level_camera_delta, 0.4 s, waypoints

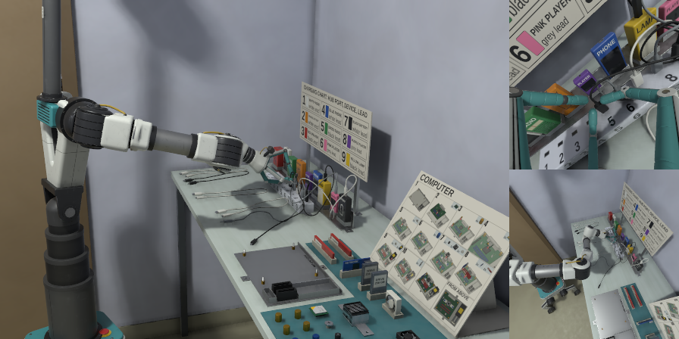R 164 739 2132, 83 51 20, -37 79 -49, 20, tips 0 -18 168, 16 9 167, -12 5 166. Base. Camera 796, 0 31 95, 100 -1 0

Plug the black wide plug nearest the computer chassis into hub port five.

R482492496500500500507t500500500i499501500m492510503 B500500500
